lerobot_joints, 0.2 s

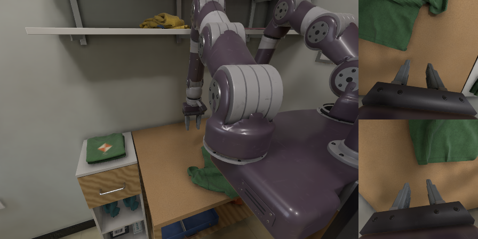R joints 2 49 5 111 1 16 6, 438 -202 918, 0 1 -100, 15 99 1, 42. L joints -13 61 -14 110 0 22 5, 469 92 919, 1 0 -100, 16 99 0, 43. Torso joints 800. Base. Camera -170 399 1322, 83 -31 -46, -35 -94 0
{"right_j1.pos": 2.1, "right_j2.pos": 49.0, "right_j3.pos": 4.7, "right_j4.pos": 110.6, "right_j5.pos": 1.0, "right_j6.pos": 15.6, "right_j7.pos": 5.6, "right_grip.pos": 45, "left_j1.pos": -13.5, "left_j2.pos": 61.3, "left_j3.pos": -13.5, "left_j4.pos": 109.6, "left_j5.pos": -0.4, "left_j6.pos": 22.1, "left_j7.pos": 4.7, "left_grip.pos": 45, "t1.pos": 800.0, "forward.pos": 0.0, "left.pos": 0.0, "turn_left.pos": 0.0}

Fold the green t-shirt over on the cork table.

{"right_j1.pos": 2.1, "right_j2.pos": 48.4, "right_j3.pos": 5.0, "right_j4.pos": 110.5, "right_j5.pos": 1.0, "right_j6.pos": 16.0, "right_j7.pos": 5.6, "right_grip.pos": 45, "left_j1.pos": -13.5, "left_j2.pos": 60.8, "left_j3.pos": -13.5, "left_j4.pos": 110.0, "left_j5.pos": -0.4, "left_j6.pos": 22.2, "left_j7.pos": 4.7, "left_grip.pos": 45, "t1.pos": 774.4, "forward.pos": 0.1, "left.pos": 0.0, "turn_left.pos": 0.0}
